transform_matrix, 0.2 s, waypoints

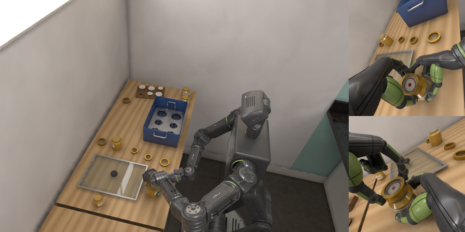R 459 179 39, 45 78 -43, 86 -50 0, 61, tips 15 7 125, 24 83 125, 6 83 125, -10 43 56, -22 41 51. L 461 181 96, 0 1 -100, -63 78 0, 51, tips 15 -11 124, 24 -77 125, 7 -77 125, -10 -43 56, -22 -42 51. Base. Camera 281 967 1348, 10 -73 -68, -97 -21 9
right matrix: 0.218 0.865 0.452 0.459 0.371 -0.502 0.781 0.179 0.903 -0.002 -0.430 0.039; gripper: 0.061; thumb: 0.015 0.007 0.125; index: 0.024 0.083 0.125; middle: 0.006 0.083 0.125; ring: -0.010 0.043 0.056; little: -0.022 0.041 0.051
left matrix: -0.780 -0.626 -0.001 0.461 -0.626 0.780 0.006 0.181 -0.003 0.005 -1.000 0.096; gripper: 0.051; thumb: 0.015 -0.011 0.124; index: 0.024 -0.077 0.125; middle: 0.007 -0.077 0.125; ring: -0.010 -0.043 0.056; little: -0.022 -0.042 0.051
base: 0.000 0.000 0.000

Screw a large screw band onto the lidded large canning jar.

right matrix: 0.219 0.864 0.453 0.460 0.371 -0.503 0.780 0.178 0.902 -0.002 -0.431 0.040; gripper: 0.047; thumb: 0.017 0.039 0.120; index: 0.023 0.069 0.124; middle: 0.006 0.069 0.122; ring: -0.010 0.042 0.056; little: -0.021 0.041 0.051
left matrix: -0.916 -0.401 -0.004 0.462 -0.401 0.916 0.005 0.182 0.002 0.006 -1.000 0.094; gripper: 0.036; thumb: 0.016 -0.043 0.117; index: 0.021 -0.061 0.122; middle: 0.006 -0.061 0.121; ring: -0.011 -0.043 0.056; little: -0.021 -0.041 0.052
